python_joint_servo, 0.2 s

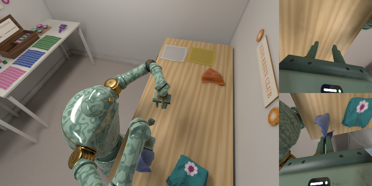R joints 134 33 -77 105 -112 143 122, 404 -131 1151, 0 0 -100, 99 -12 0, 6. L joints 108 49 -74 117 152 -135 30, 448 209 1001, 0 1 -100, -100 2 0, 46. Torso joints 221. Base. Camera 500 -344 1894, -20 57 -80, 97 23 -8
right.servo_j([2.338, 0.578, -1.336, 1.828, -1.949, 2.496, 2.123])
right.gripper.move(0.006)
left.servo_j([1.889, 0.851, -1.291, 2.046, 2.656, -2.354, 0.522])
left.gripper.move(0.046)
torso.move(0.221)
base.move(0.000, 0.000, 0.000)

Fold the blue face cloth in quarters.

right.servo_j([2.408, 0.545, -1.373, 1.736, -1.949, 2.532, 2.047])
right.gripper.move(0.007)
left.servo_j([1.913, 0.862, -1.309, 2.040, 2.661, -2.342, 0.481])
torso.move(0.218)
